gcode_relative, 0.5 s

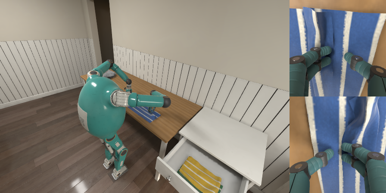R 434 -170 818, -2 -1 -100, -100 -1 2, 13, tips 0 -16 145, 12 14 146, -12 14 146. L 411 209 818, -1 -1 -100, 100 2 -1, 24, tips 0 21 145, 12 -20 146, -12 -20 147. Base. Camera -398 -843 1666, 62 59 -52, 71 -70 5

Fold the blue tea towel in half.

T1 G91 G1 X-4.7 Y-0.8 Z0.6 A0.1 B-0.4 C0.1 S31.6
T1 M100 (thumb) 0.0 -7.8 1.0
T1 M100 (index) 0.0 11.3 0.2
T1 M100 (middle) 0.0 12.5 0.0
T2 G91 G1 X-3.9 Y-1.0 Z-0.4 A0.0 B0.0 C0.0 S39.1
T2 M100 (thumb) 0.0 8.1 -0.2
T2 M100 (index) 0.0 -9.0 0.7
T2 M100 (middle) 0.0 -8.6 0.1
